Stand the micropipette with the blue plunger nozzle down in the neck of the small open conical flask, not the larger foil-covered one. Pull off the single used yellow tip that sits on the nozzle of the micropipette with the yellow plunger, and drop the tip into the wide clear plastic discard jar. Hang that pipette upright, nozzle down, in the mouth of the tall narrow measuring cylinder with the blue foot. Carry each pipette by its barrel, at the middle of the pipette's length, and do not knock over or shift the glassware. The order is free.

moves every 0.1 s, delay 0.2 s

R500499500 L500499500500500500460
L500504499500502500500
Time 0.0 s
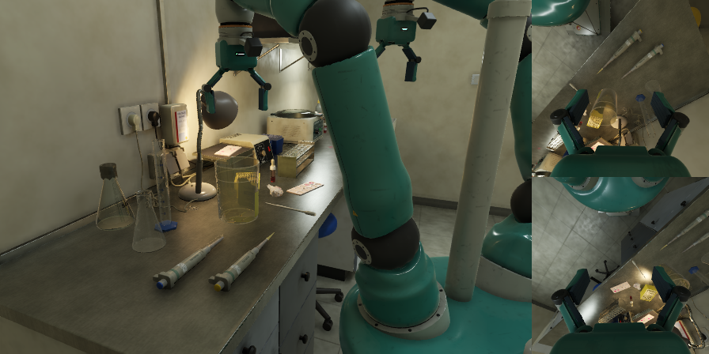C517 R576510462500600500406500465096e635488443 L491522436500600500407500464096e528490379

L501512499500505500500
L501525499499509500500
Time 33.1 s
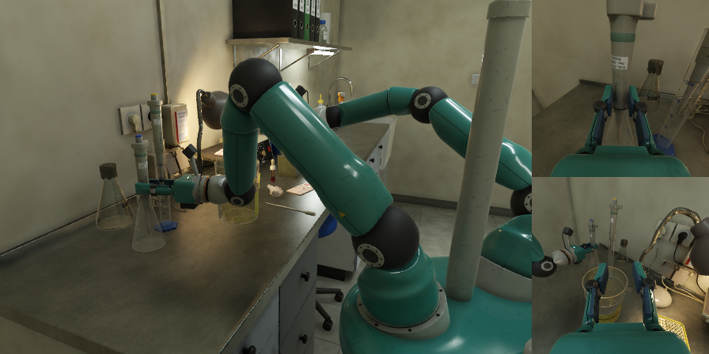C517 R503543516405505470469485594040e610525486 L433569457401500516516501599022e501508412

hold
hold
hold
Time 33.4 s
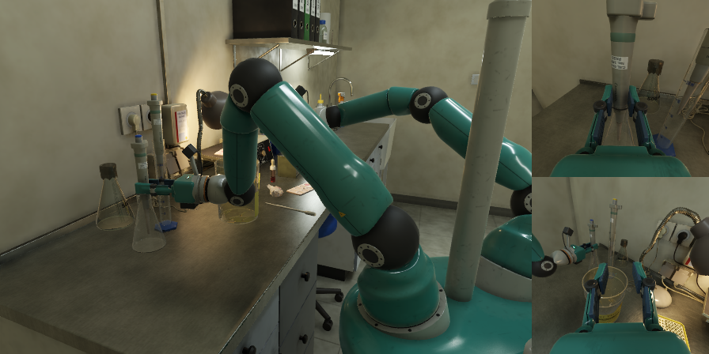C517 R503543516405505470469485594040e610525486 L433569458401500516516501599032e501508412

hold
hold
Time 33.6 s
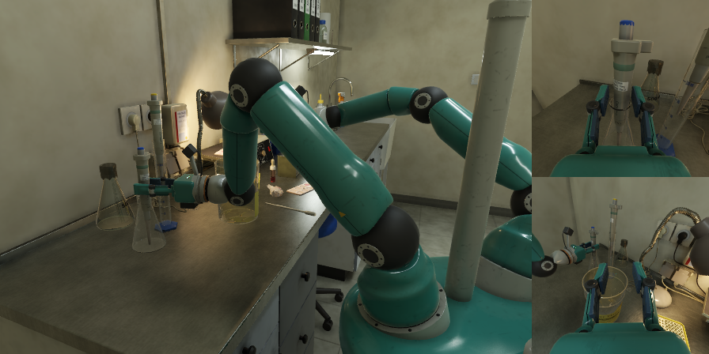C517 R503543516405505470469485594040e610525486 L433569458401500516516501599050e501508412

L502498499
L508498498
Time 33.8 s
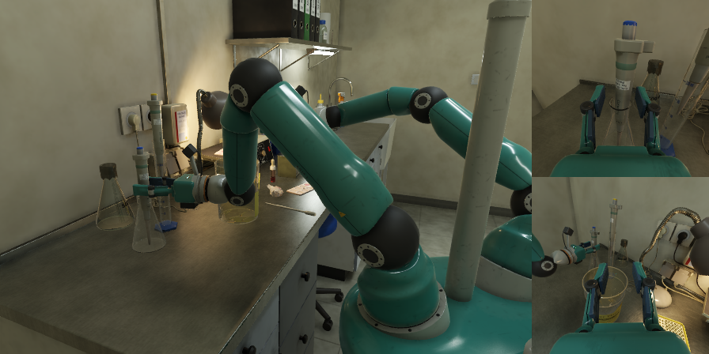C517 R503543516405505470469485594040e610525486 L433569458401500516516501599050e501508412

L518496496
L531492494
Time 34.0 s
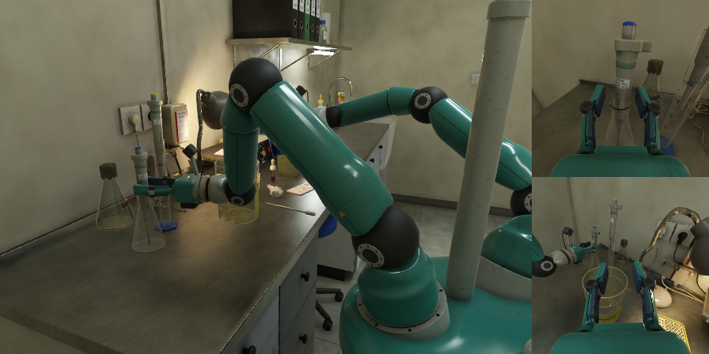C517 R503543516405505470469485594040e610525486 L434569457401500516516501599050e502508412

L542487493501500500500
L545480493
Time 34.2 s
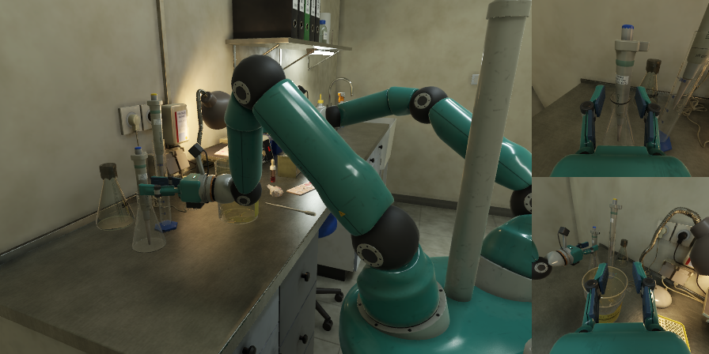C517 R503543516405505470469485594040e610525486 L440568456401500516516501599050e504506411

L541476493
L531479494
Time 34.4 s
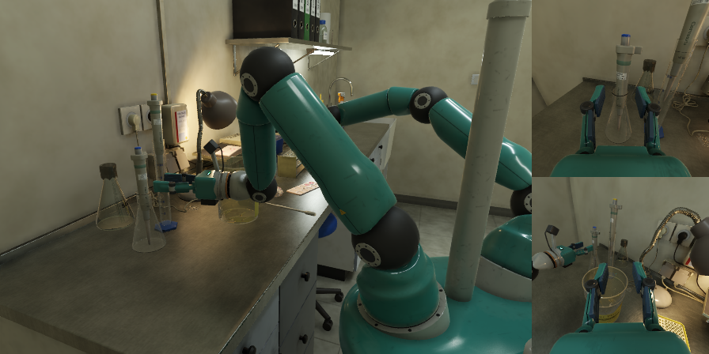C517 R503543516405505470469485594040e610525486 L450564455401500516516500599050e509501410

L520486496
L509493498
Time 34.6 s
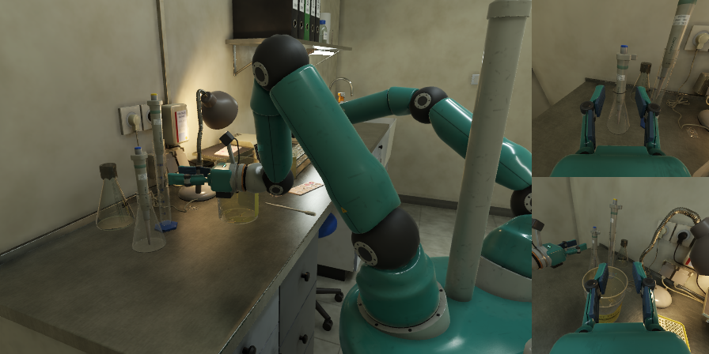C517 R503543516405505470469485594040e610525486 L459559453401500516516500599050e513498407

L502497499
hold
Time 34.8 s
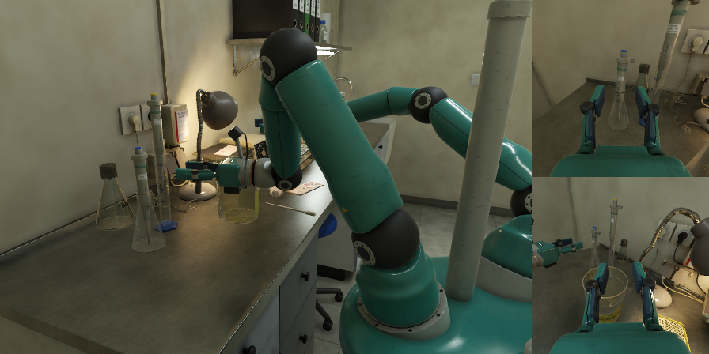C517 R503543516405505470469485594040e610525486 L460558453401500516516500599050e515497406

hold
hold
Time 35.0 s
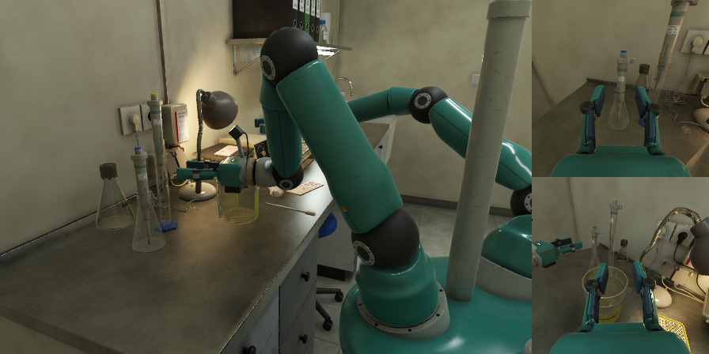C517 R503543516405505470469485594040e610525486 L460558453401500516516500599050e515497406

hold
hold
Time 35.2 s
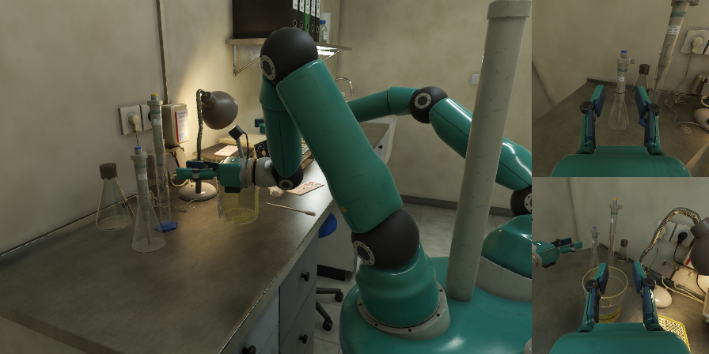C517 R503543516405505470469485594040e610525486 L460558453401500516516500599050e515497406

hold
hold
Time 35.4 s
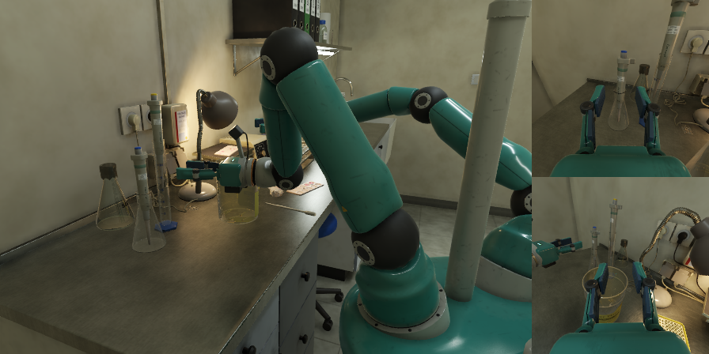C517 R503543516405505470469485594040e610525486 L460558453401500516516500599050e515497406

hold
hold
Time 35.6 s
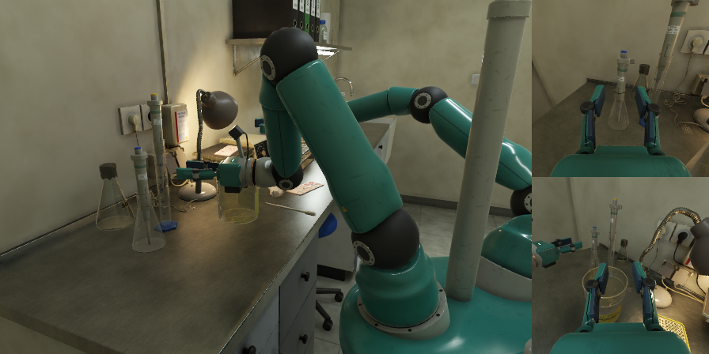C517 R503543516405505470469485594040e610525486 L460558453401500516516500599050e515497406

done
